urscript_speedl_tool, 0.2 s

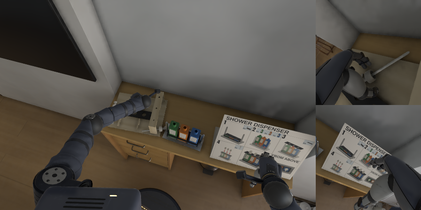R 334 852 144, 0 100 0, 42 0 91, 96, tips 15 -12 123, 21 106 124, 4 106 125, -13 107 122, -28 104 102. L -177 1152 611, 0 100 0, 62 0 -79, 56, tips 15 -11 125, 24 -82 125, 6 -82 125, -10 -40 66, -22 -40 59. Base. Camera 1995, -5 89 46, 100 6 0

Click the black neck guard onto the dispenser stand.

speedl(in_tool([0.000, 0.000, 0.000, 0.00, 0.00, 0.00]), a=5) # right
rq_move(0) # right
set_thumb([0.000, 0.000, 0.000]) # right
set_index([0.000, 0.000, 0.000]) # right
set_middle([0.000, 0.000, 0.000]) # right
set_ring([0.000, 0.000, 0.000]) # right
set_little([0.000, 0.000, 0.000]) # right
speedl(in_tool([-0.006, 0.001, 0.011, 0.03, -0.03, 0.00]), a=5) # left
rq_move(132) # left
set_thumb([0.000, -0.025, 0.000]) # left
set_index([0.000, 0.026, 0.000]) # left
set_middle([0.000, 0.026, 0.000]) # left
set_ring([0.000, 0.000, 0.000]) # left
set_little([0.000, 0.000, 0.000]) # left
set_base([0.000, 0.000, 0.00])
